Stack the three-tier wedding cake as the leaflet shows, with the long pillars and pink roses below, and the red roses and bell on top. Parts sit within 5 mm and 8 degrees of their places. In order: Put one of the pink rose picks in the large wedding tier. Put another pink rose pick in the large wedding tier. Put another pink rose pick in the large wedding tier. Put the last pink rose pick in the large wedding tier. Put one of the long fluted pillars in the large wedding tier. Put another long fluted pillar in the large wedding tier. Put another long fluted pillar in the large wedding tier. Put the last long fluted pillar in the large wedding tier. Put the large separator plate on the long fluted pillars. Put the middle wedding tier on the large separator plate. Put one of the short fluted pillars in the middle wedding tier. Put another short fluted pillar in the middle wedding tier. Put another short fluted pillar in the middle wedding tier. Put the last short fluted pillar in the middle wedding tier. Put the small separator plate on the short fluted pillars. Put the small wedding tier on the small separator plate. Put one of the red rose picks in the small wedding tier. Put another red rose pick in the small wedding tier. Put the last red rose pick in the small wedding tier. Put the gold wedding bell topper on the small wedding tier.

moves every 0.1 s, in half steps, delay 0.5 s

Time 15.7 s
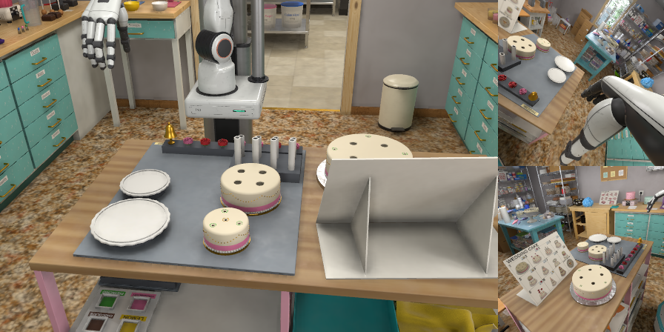C530 R399601600500600500489500401136t521485675i530648677m506649678r482650673l460647646e474534702

hold
B502504500
B505515500
B510528500
R507498498 B515541500
B518549500
B520553500
B520553500
B518549500
B515541500
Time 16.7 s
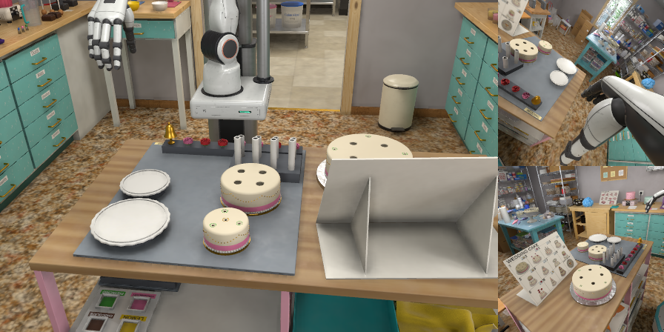C530 R406601596500600499489499401136t521484675i530648677m506649678r482650673l460647646e480534699

B511529500
B505515500
hold
hold
hold
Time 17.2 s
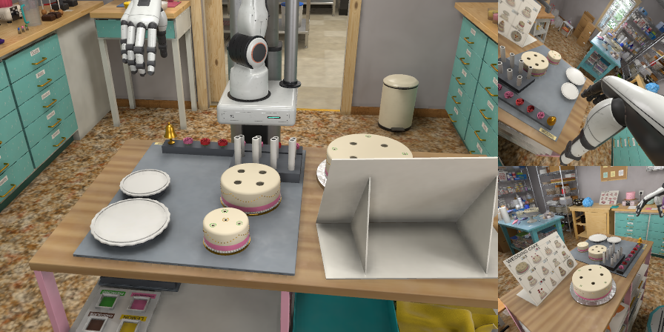C530 R433601582499600500489500401136t521484675i530648677m506649678r482650673l460647646e506534686

hold
hold
Ri498500500m500488500r500497501
Ri496500500m500457491r500465500l501486506
Ri493500499m501425462r501423476l505444506
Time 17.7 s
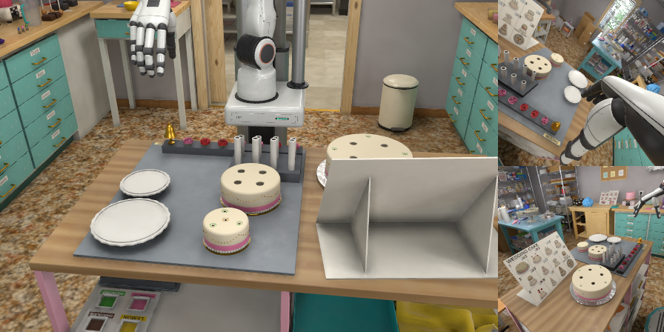C530 R438601580500600500489500401136t521484675i530648677m506649678r482650673l460647646e514534682

Ri494500499m503430441r503418439l510413476
Rm506460441r504448424l508429440
Rm503488471l504466438
Rm500498487l501497463
Rm500500494r500501496l501500491
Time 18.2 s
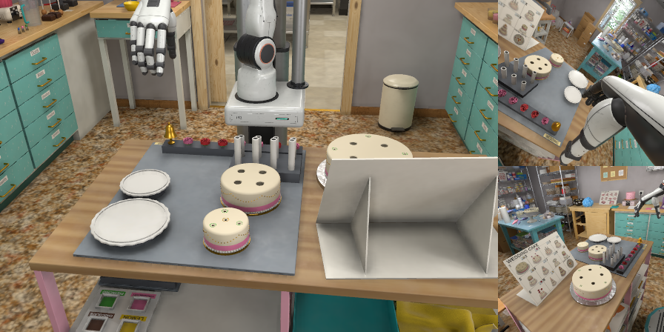C530 R438601580500600500489500401127t521485675i527648677m505618673r482627674l461638650e514534682

Rr500500499l501500497
Rr500500499l501500497
Rl501500498
Rl500501498
Rt500502501i499493502
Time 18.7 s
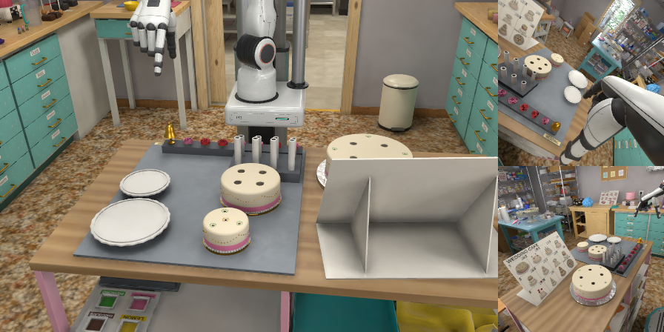C530 R438601580500600500489500401099t521484675i522648676m509562609r486557595l469555588e514534682

R511502494500502500500t500507501i499486502
R526506486500506500500t500512502i500482502
R551512476500512500500t500514501i500487500
R574518467500516500500i500489500
R590520461499518501500i500489500
R596520463499520501500t500503498i500488500
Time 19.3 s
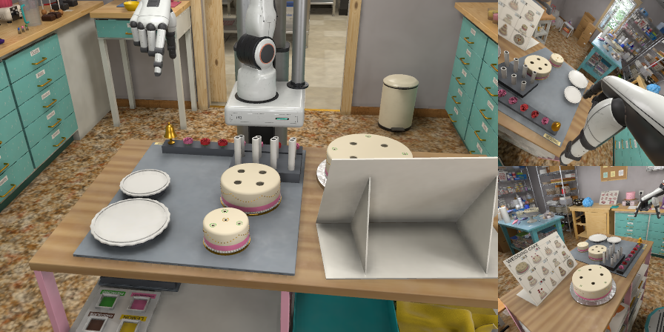C530 R438601580500600500489500401099t521484675i522647676m509562605r486557594l470555585e514534682

R599522469499520501500t500509500i500488500
R599522471497520500500t500511500i500488500
R598522476499520499500t500512500i500488500
R598522481499520499500t500510500i500488500
R600524488499520499500t500511500i500495500
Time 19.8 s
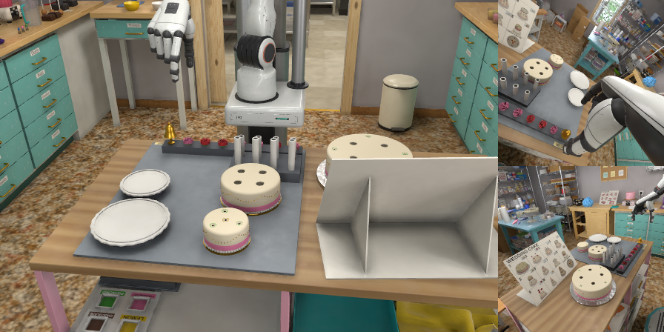C530 R454605573500600501477500403071t522501677i521623678m509562605r486557594l469555585e516535689

R604524492500522497500t500511500i500495500
R603524494500522497500t500511500i500496500
R603524500500520497500t500511500
R605526504500520497500t500501500
R604524505500522497500t500509498i501489498m500500498r500500498l501500498
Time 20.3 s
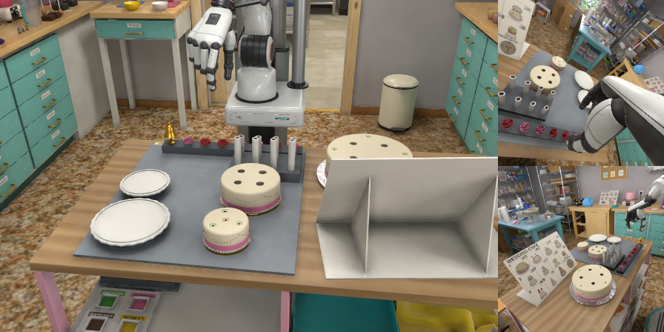C530 R481611565499600500458500409047t522515677i521604678m509562605r486557594l469555585e510536698

R599526504503520497500t500503500i500499500m500500501r500501500l501500500
R594524504503518497500t500505500r500500501
R575520504503516497500t500503500i500499500m500500501r500500501l500500501
R551514503503512497500t499501500i499502500
R526508502
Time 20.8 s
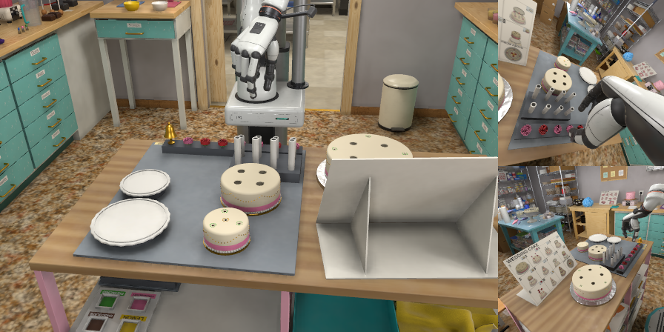C530 R510618564499600499440498420029t522530677i522599678m509562605r486557594l469555585e501535693

R507502501t500499500
hold
hold
hold
hold
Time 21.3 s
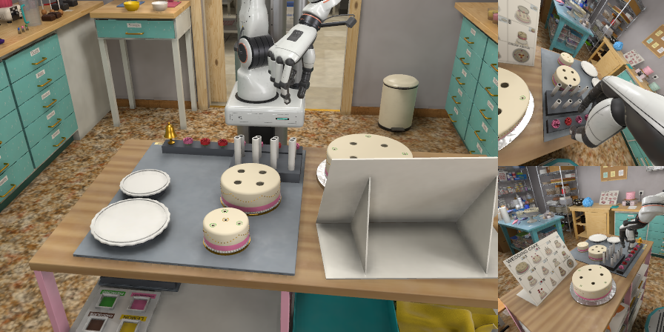C530 R533624565498600499428498431021t522535676i522594678m509562605r486557594l470555585e504533678

hold
R496498502
hold
hold
hold
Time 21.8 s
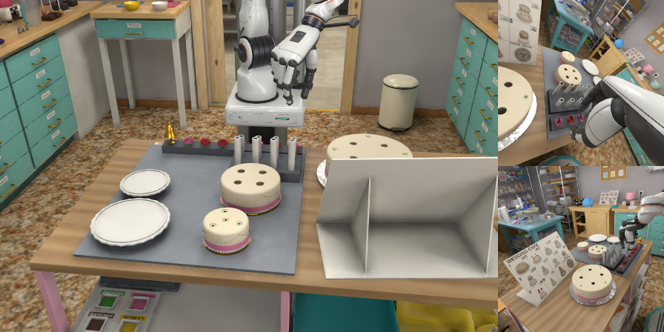C530 R534624565500600500428500431024t521535676i521597678m509562605r486557594l470555585e504533678

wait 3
R497510492
R495526482
R493544478
R493558478
R497568486
R498572496
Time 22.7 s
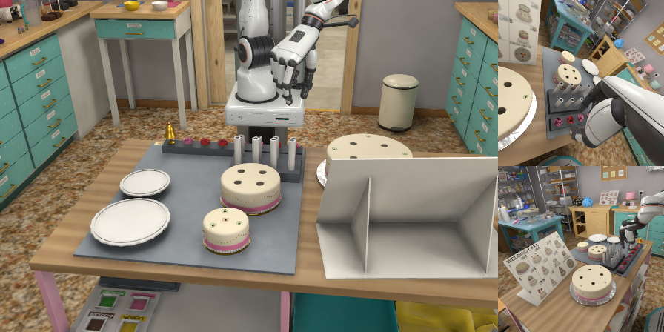C530 R534624565500600500428500431024t521535676i521597678m509562605r486557594l470555585e504533678

R497574503499502499500
R497572503
R497566503
R499554501
R499538501
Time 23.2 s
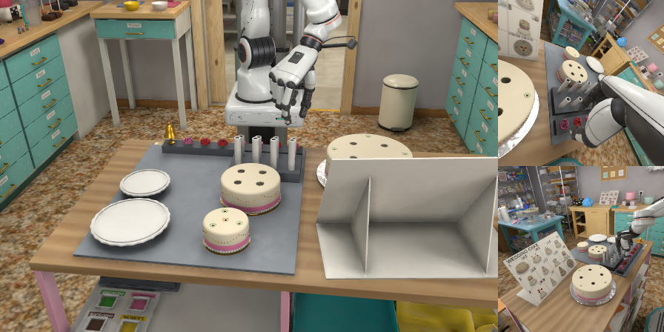C530 R533639560499600501428500431024t521535676i521597678m509562605r486557594l470555585e508533670

R499526501
R497512503
hold
R499500501
Ri500501500
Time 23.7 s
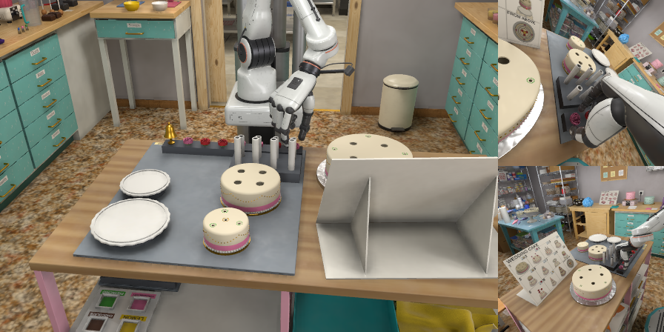C530 R533657560500600501427500432024t521535676i521597678m509562605r486557594l470555585e513534662

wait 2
R499496501t500504500i500496500
R499494501
Ri500496500
Rt500503500i500495500
R499498501t500503500
Ri500495500
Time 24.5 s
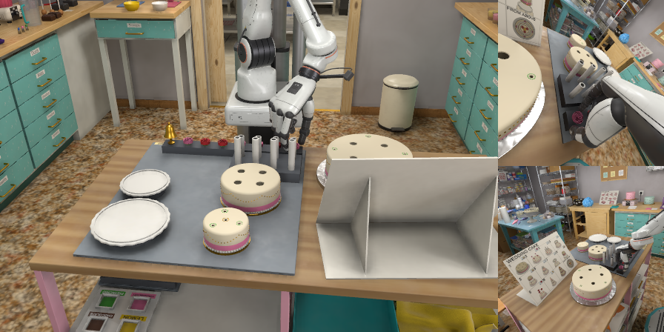C530 R532659560500600500427500432024t521535676i522598678m509562605r486557594l470555585e514535660

Rt500503501i499500500
Rt500503501i500501500
Rt500504500
Rt500502499i501495499
Rt500504498i501491498m500500498r500500498l501500498
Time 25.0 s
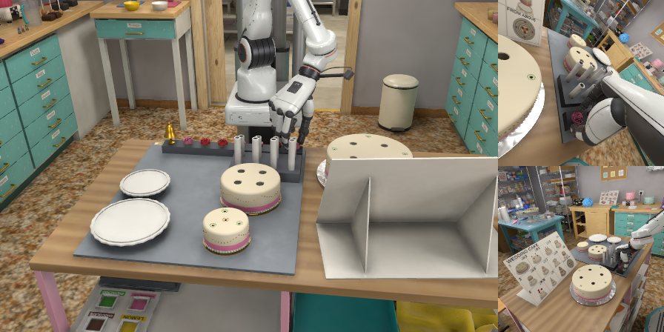C530 R532659560500600500427500432016t522540676i522592678m509562605r486557594l470555585e513535660

Rt500508498i501487497m500499495r500500496l501501496
Rt500509497r500500496
Rm500500495r500500496l501501496
Rt501510498m500500495r500500496l501501496
Rt501509498r500500496
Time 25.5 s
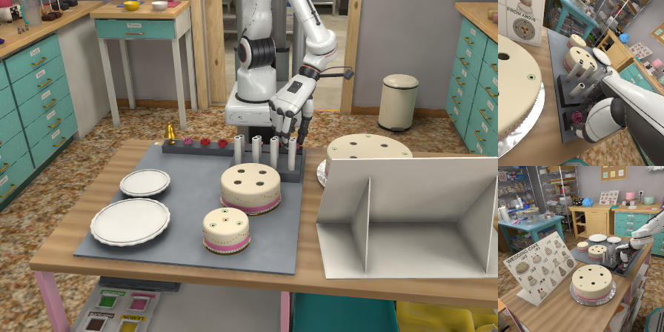C530 R533659560500600500427500432013t522543677i522593678m509562605r486557594l470555585e513535660

R499490501m500500496r500501496l500501497
R499482501m500500496r500501496l500501497
R499470501
R500458500m500500496r499501496l500501497
R508436497
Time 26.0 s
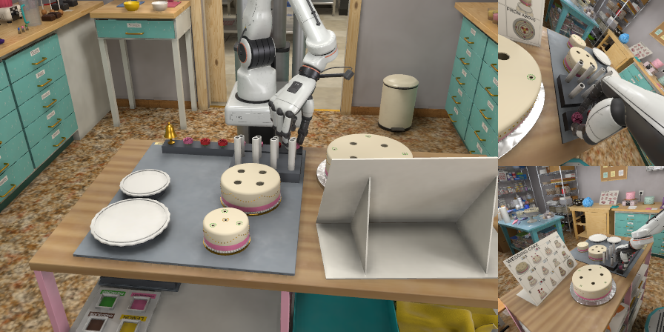C530 R532659560500600500427500432012t522543676i521590678m510562598r486557588l470557579e513535660

R519420491i501491498m499501497r499502498l500501498
R542422481
R561436472m500502499r500502499
R578454465
R587468461500502500500
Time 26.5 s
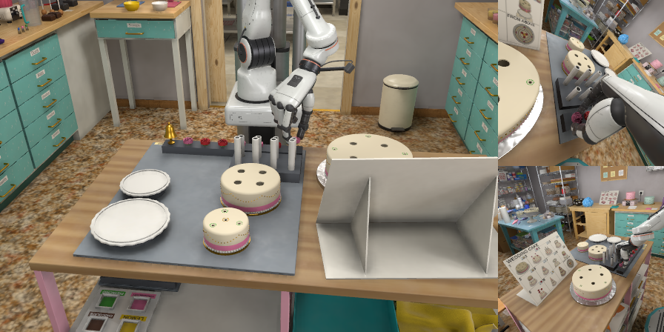C530 R533653560500600500427500432012t522542676i522590678m510562592r486558582l470558575e512534664

R590476458
R591478456
R590484458
R592488459
R592496459500502497500
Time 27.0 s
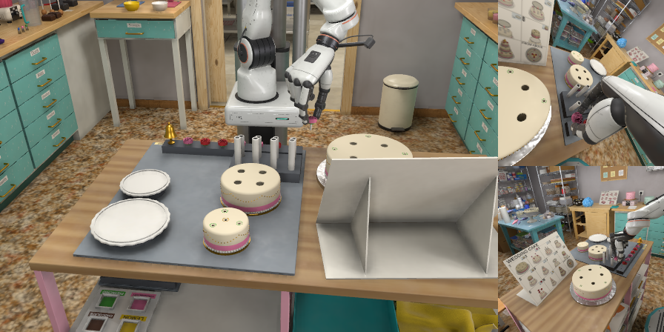C530 R546634554500600500427500432013t522543676i521590678m510563589r486560580l469559573e514534662

R592504459
R590514461499500499500
R587520461499500499500
R583526462
R571526467499502499500
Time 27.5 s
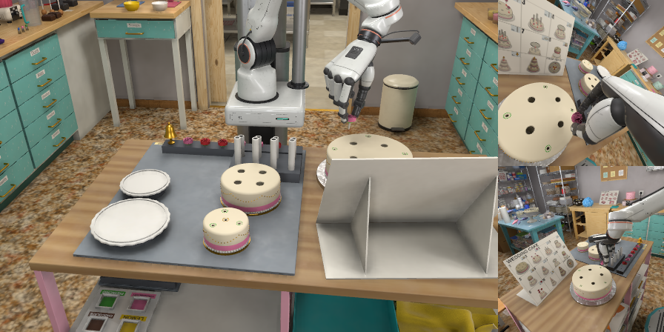C530 R571629542499600500426500433013t522543676i521590678m510564589r486560580l469559573e529541646

R551520476
R535514486
R514506494
hold
hold
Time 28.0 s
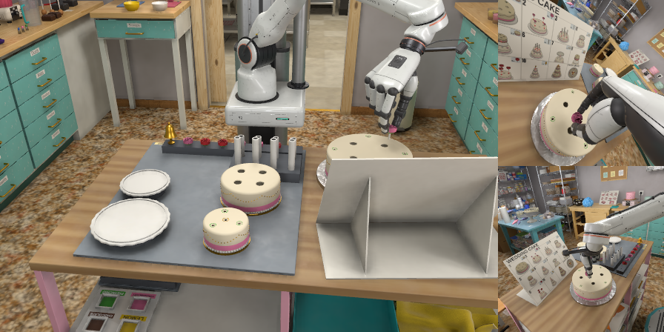C530 R596633531499600501425500434013t522543676i521590678m510564589r486560580l469559573e547557631

hold
hold
R499498501499500499500
hold
hold
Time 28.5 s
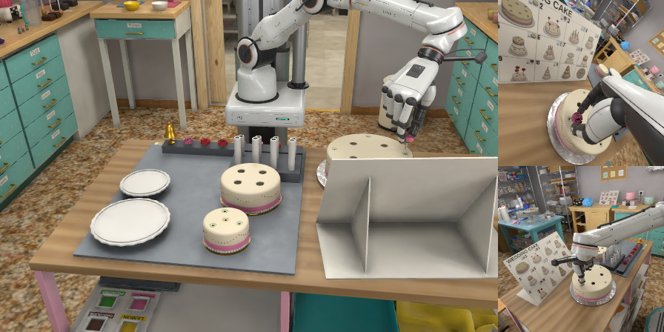C530 R605637527499600501424500435013t522543676i521590678m510564589r486560580l469559573e554566626

R497498503
hold
R497498500
R496500496
R494504495
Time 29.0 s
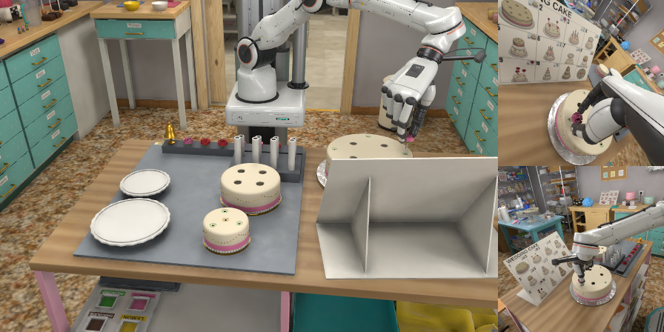C530 R605637527500600500424500434013t522543676i521590678m510564589r486560580l469559573e554565626

R494504495
R496504496
R497504500
R499506501
R499508501
R497508503
R497508503
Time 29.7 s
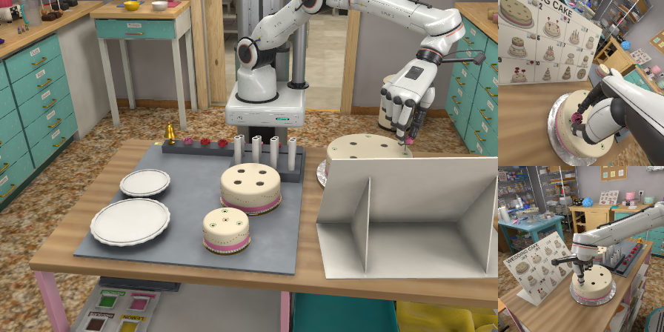C530 R604638526500600500424500434013t522543676i521590678m510564589r486560580l469559573e554566625

R497506503
R499508501
R499508501
R497508503
R496506502
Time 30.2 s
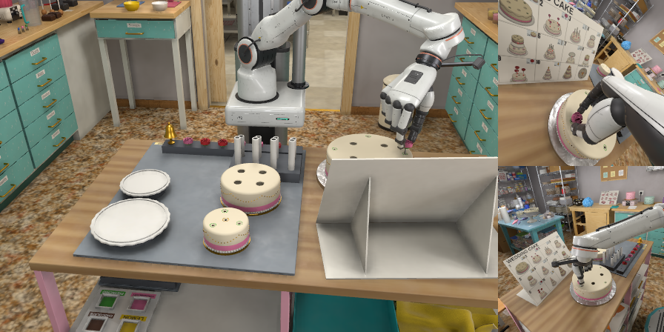C530 R604641525500600500424500435013t522543676i521590678m510564589r486560580l469559573e554566625

R497506500
R499506501t501505499i501495499
Rt500501500i500501500
Rt500499500
Rt500498500i500501500
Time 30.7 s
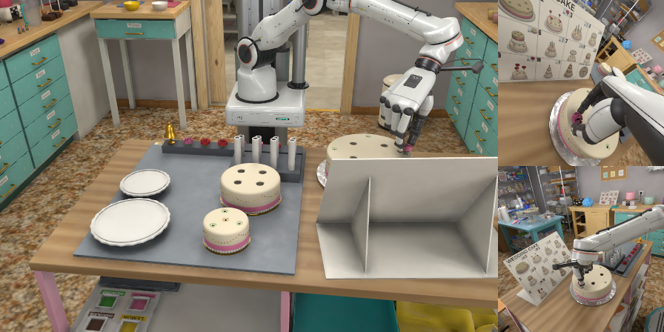C530 R604643525500600500424500435013t522543676i521590678m510564589r486560580l469559573e554567625

Rt500498500i500502500
Rt500497500i500503500
Rt500496500i500505500m500498504r500500504l501498503
Rt500497500m500497506r500498505l501496505
Rm499499510r500496506l501497507
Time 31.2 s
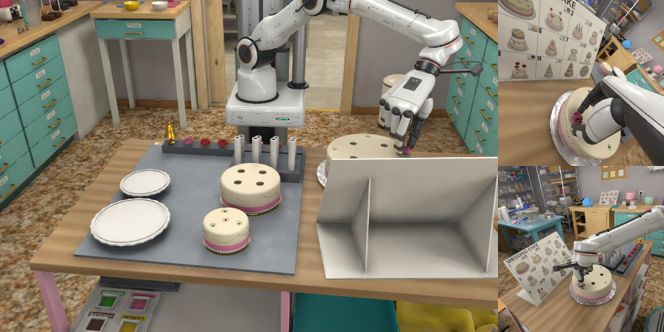C530 R604645525500600500424500434015t522542677i522592678m510564589r486560580l469559573e554567625

Rm499500509r500498507
Rr500499506l500500503
Rm500499504r500501505l500500502
Rm500500503r500500503l500500502
Rm500500503r500500503l501500502
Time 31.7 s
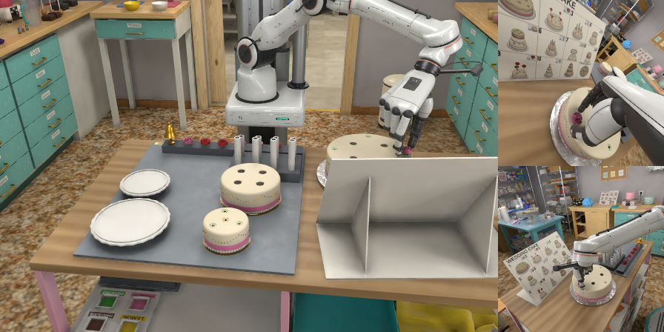C530 R604645525500600500424500434021t521537677i522596678m510562593r486559583l470557575e554567625

Rl501500503
Rm500501502
hold
R497496503
hold
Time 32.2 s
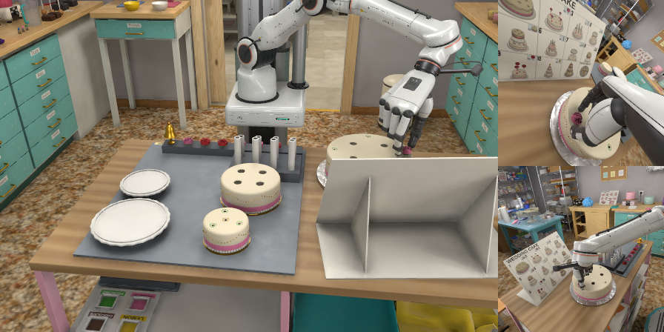C530 R604645525500600500424500434021t521537677i522598679m509561603r486557592l469556582e554567625

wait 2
R499492504
R499486504
R499476501
R496470502t500498500i499500499
R486466506
R472468513500498500500
R447476525500496500500i500501500
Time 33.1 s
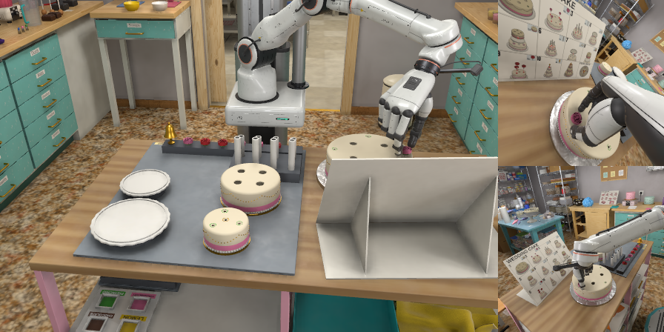C530 R604644525500600500424500435022t521537677i522598679m509562605r486557594l470556584e554567625

R424484536500496500500
R410488542500494500500
R403488544501494501500
R402488546501494501500
R402488546501496501500
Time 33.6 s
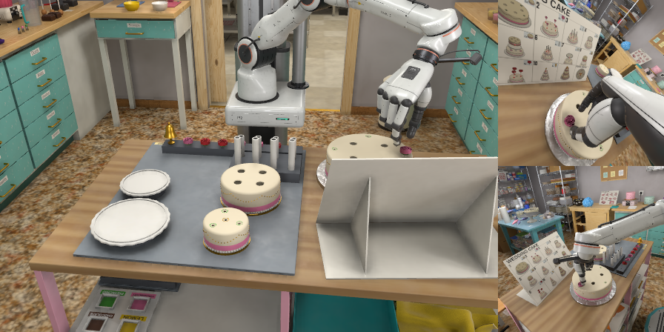C530 R601637526500600500425500434023t521535677i521597678m509562606r486557594l470556584e551563627

R399490546501496501500
R400492544501494501500
R400498544501494501500
R402502546501496501500
R402506546501496501500
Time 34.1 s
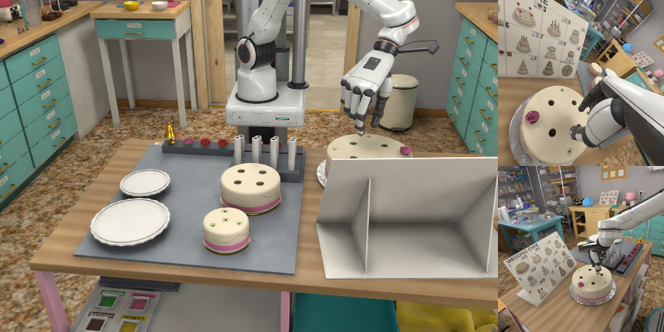C530 R577634537500600500429500430024t521535677i522598678m509562606r486557594l470556584e533544642

R403510544500494503500
R400516544500494503500
R403520544499496501500
R403524544500496500500
R404528543501496501500
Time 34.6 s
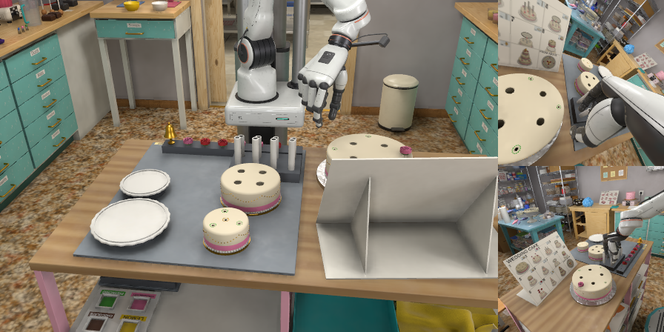C530 R550634549501600500433501426024t521535677i522598678m509562606r486557594l470556584e516535659

R410532539500496503500
R422530535499496501500
R443522527500496503500
R463514517
R482508508
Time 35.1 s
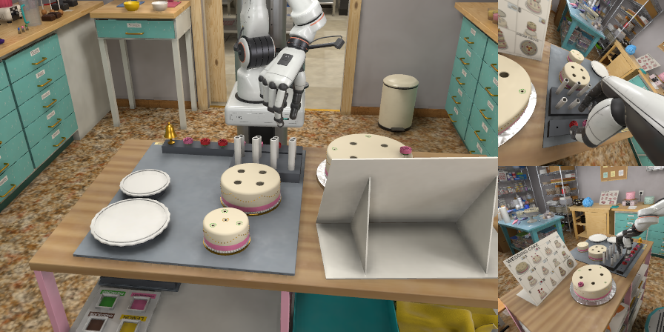C530 R524639561501600500437501422024t521535677i522598678m509562606r486557594l470556584e505533678

hold
hold
hold
hold
hold
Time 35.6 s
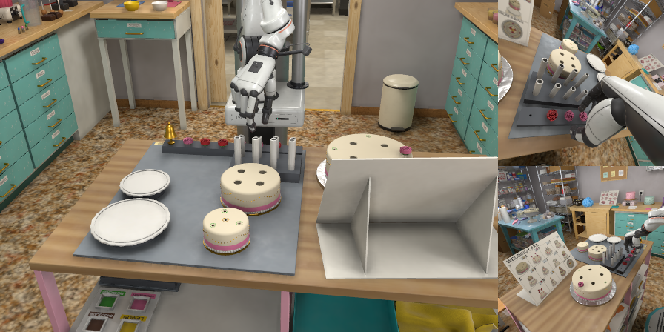C530 R505646569501600500441501419024t521535677i522598678m509562606r486557594l470556584e503534688

R499500499
hold
hold
hold
hold
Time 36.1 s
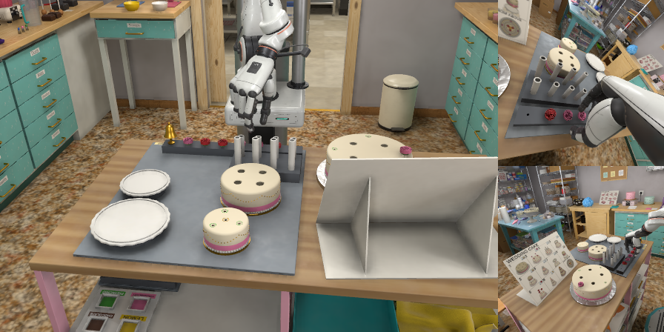C530 R505647569500600500440500420024t521535677i522598678m509562606r486557594l470556584e503534688

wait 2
R501506493
R501516484
R502526477
R502532477499500499500
R502534486
R500532497
R499526501
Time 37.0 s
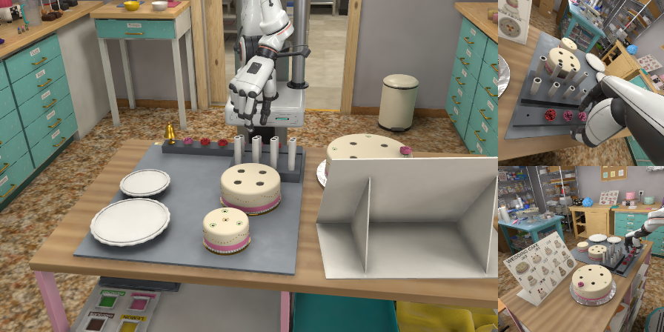C530 R505647568500600500440500420024t521535677i522598678m509562606r486557594l470556584e503534687

R499520501
R499510501
hold
hold
Rt500503500i500499500
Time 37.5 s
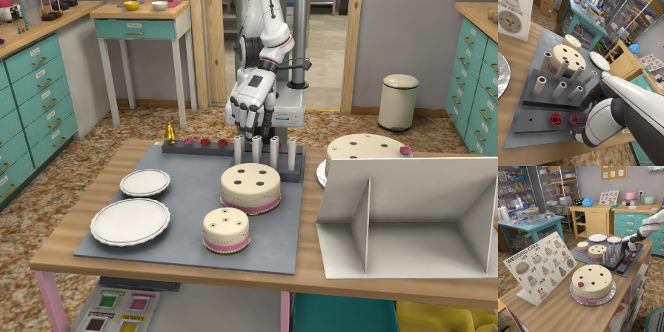C530 R505656564500600500440500420024t521535677i522598678m509562606r486557594l470556584e505533677

Rt500505500i500496500
Rt500505500
Rt500504500i500496500
Rt500504500i500496500
Rt500504500
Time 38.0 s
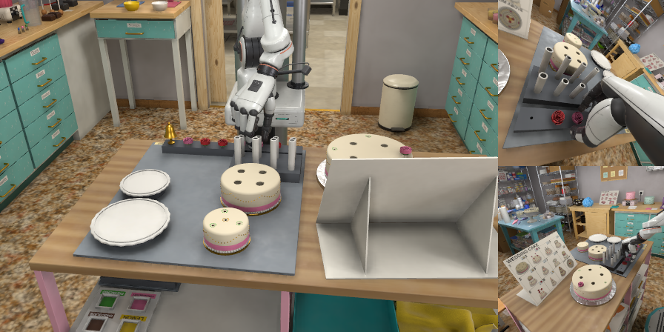C530 R505659564500600500440500420024t521535677i522598678m509562606r486557594l470556584e506533675

Rt500504500i500496500
Rt500500499i500499500
Rt500504499i500495499m500500498r500500498l500500499
Rt501507498i501492498m500499495r500500496l500500496
Rt501509498i501490497r500500496l501501496
